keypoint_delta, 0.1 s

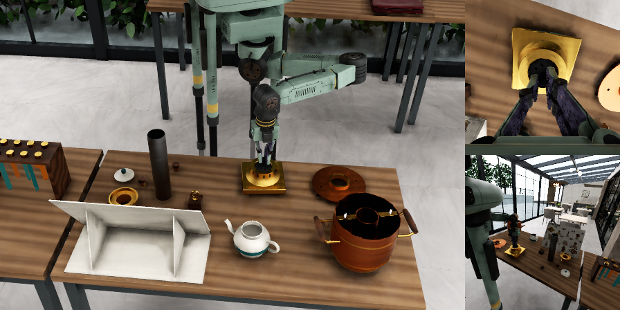R 105 1125 1340, 0 100 0, 99 0 16, 11. Base. Camera 1243, 0 64 77, 100 0 0

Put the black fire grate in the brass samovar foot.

R500510500505500501495500499
